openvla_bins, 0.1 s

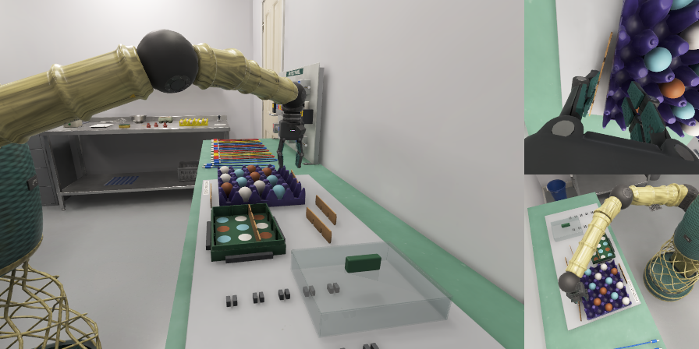R 99 -46 988, -2 95 30, -100 0 -6, 50. Base. Camera 355, 0 -95 -30

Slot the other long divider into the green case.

132 124 141 128 128 128 114 128 128 128
